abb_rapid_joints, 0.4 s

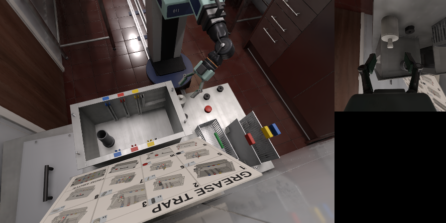R joints 0 78 21 3 -52 -68 -94, 582 -165 112, 26 -72 -64, 94 34 0, 72. Torso joints 590. Camera 931 -418 767, -38 19 -91, 32 95 6
MoveAbsJ [0.0,78.3,20.6,2.6,-51.5,-67.5,-93.6], vmax, fine, tool0;
g_MoveTo 71.9;
Set_torso [589.5];

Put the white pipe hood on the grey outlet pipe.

MoveAbsJ [1.8,72.8,28.0,10.3,-53.5,-62.5,-90.2], vmax, fine, tool0;
